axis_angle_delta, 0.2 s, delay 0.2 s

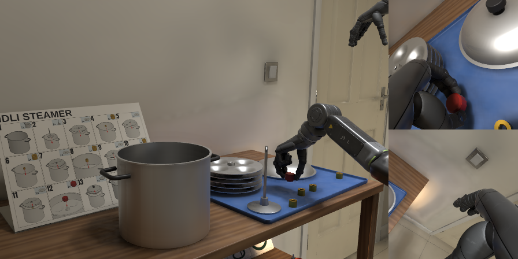R 436 40 459, 0 0 -100, 100 0 0, 96, tips 15 -12 123, 21 106 124, 4 106 125, -13 107 122, -28 104 102. L 455 416 52, 0 0 -100, -100 -9 0, 25, tips 15 -27 124, 23 -66 125, 6 -68 125, -9 -41 57, -21 -40 52. Base. Camera -234 1372 403, 76 -63 -18, -64 -77 0

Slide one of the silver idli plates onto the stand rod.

right position: -0.1 0.1 0.0
left position: 0.0 -0.2 -2.4; rotation: -0.77 -0.60 -0.21 0.2; gripper: 1.0; thumb: 0.0 -1.0 -0.2; index: 0.0 0.4 -0.1; middle: 0.0 0.7 -0.2; ring: -0.1 -0.2 -0.1; little: 0.0 -0.1 -0.1
base: 0.0 0.0 0.0
